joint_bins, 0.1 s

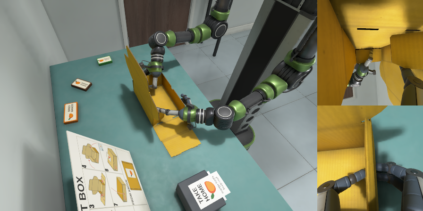R joints -3 -3 101 45 -74 76, 546 -112 21, 48 8 -87, 6 -100 -5, 16, tips 0 -15 128, 12 18 130, -12 18 130. L joints 7 -13 97 83 -41 161, 490 66 63, 24 -91 -34, 97 20 16, 126, tips 0 78 144, 12 -73 147, -12 -73 146. Torso joints 614. Base. Camera 771 521 714, -27 -56 -78, -91 41 2

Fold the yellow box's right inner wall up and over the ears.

128 128 128 128 128 128 2 128 128 128 128 127 128 128 127 128 128 128 128 128 128 128 242 128 128 128 128 128 128 128 128 128 128 128 128 128
